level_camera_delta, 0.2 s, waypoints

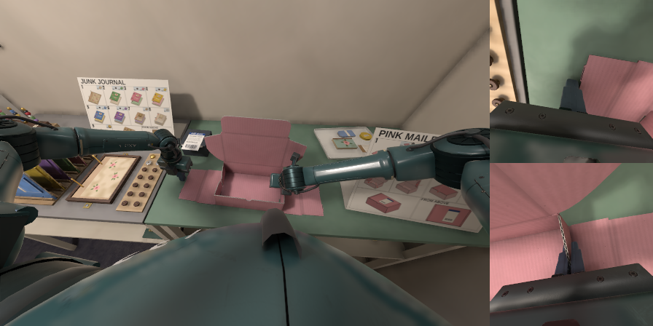R 148 554 359, 4 88 48, 100 0 -10, 2. L -263 565 397, -2 100 0, 99 2 -16, 0. Base. Head 9 50. Camera 577, 0 76 65, 100 0 0

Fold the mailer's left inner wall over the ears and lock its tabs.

R500507500502500500498 L522503496499501497500 B500500500
